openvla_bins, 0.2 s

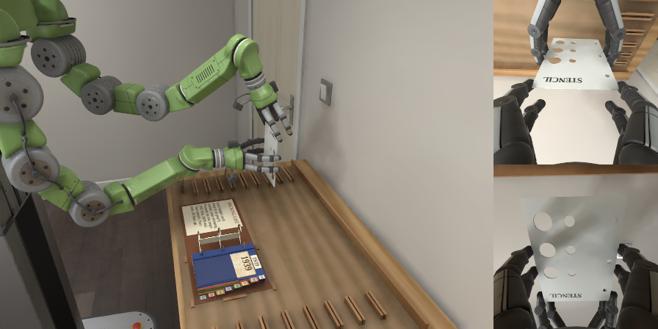R 73 -33 1131, 97 -9 22, -24 -44 87, 122, tips 19 -69 146, 18 69 146, -18 69 146, -18 -70 146. L 93 -116 1095, 42 75 51, -25 -45 86, 121, tips 18 69 146, 18 -68 146, -18 -59 148, -18 59 148. Base. Camera 719, -1 -89 -46

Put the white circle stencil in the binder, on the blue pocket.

128 128 128 128 128 128 214 128 132 130 128 119 130 128 119 131 128 137 131 128 128 128 128 128 128 246 128 133 127 128 121 127 128 127 128 128 129 128 128 128 128
